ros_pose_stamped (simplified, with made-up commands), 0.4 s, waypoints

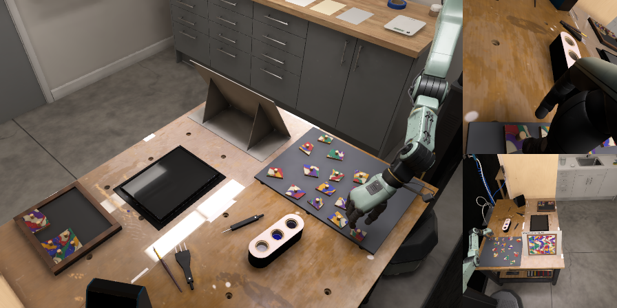R -167 721 74, 0 0 -100, 40 92 0, 17, tips 19 30 149, 20 82 150, 8 52 89, -13 48 80. Base. Camera -440 1467 1027, 55 -46 -69, -64 -77 0
pose: {position: {x: -0.1670, y: 0.7213, z: 0.0740}, orientation: {x: 0.206, y: 0.979, z: -0.001, w: 0.002}}
gripper: {position: 0.0174}
thumb: {thumb_x: 0.0193, thumb_y: 0.0304, thumb_z: 0.1488}
index: {index_x: 0.0203, index_y: 0.0820, index_z: 0.1500}
middle: {middle_x: 0.0076, middle_y: 0.0519, middle_z: 0.0894}
ring: {ring_x: -0.0132, ring_y: 0.0484, ring_z: 0.0798}
base: {forward: 0.0000, left: 0.0000, turn_left: 0.000}

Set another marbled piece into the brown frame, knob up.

pose: {position: {x: -0.1676, y: 0.7203, z: 0.0651}, orientation: {x: 0.204, y: 0.979, z: 0.001, w: -0.001}}
gripper: {position: 0.0176}
thumb: {thumb_x: 0.0192, thumb_y: 0.0305, thumb_z: 0.1488}
index: {index_x: 0.0202, index_y: 0.0820, index_z: 0.1499}
middle: {middle_x: 0.0074, middle_y: 0.0521, middle_z: 0.0897}
ring: {ring_x: -0.0132, ring_y: 0.0484, ring_z: 0.0799}
base: {forward: -0.0002, left: 0.0000, turn_left: 0.000}
